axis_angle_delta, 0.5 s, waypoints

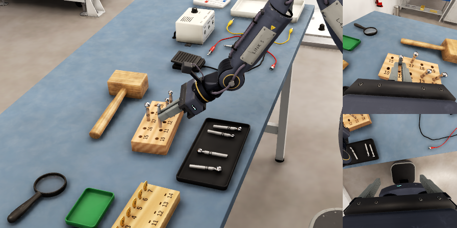R 375 38 291, 0 0 -100, 0 -100 0, 110. L 613 329 90, 76 30 -57, 36 -93 0, 9. Camera 60 1336 872, 38 -73 -56, -90 -44 -5

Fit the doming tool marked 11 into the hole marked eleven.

right position: 0.0 0.0 0.0; rotation: 0.47 -0.88 0.04 0.1
left position: 0.0 -0.1 -0.7; rotation: 0.07 -1.00 -0.06 0.6; gripper: 0.0
